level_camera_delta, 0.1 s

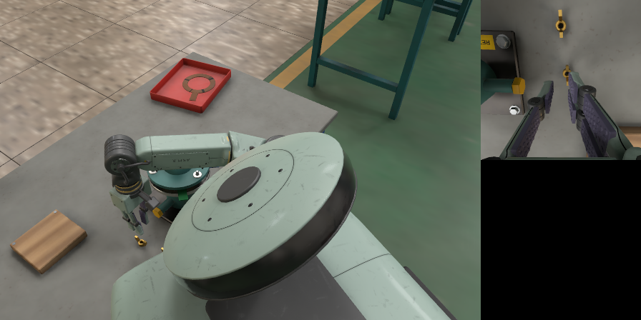R -263 917 682, 1 100 0, -58 1 -82, 21. Base. Camera 1004, 0 71 70, 100 0 0

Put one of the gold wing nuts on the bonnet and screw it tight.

R495528491500494501500 B500500500
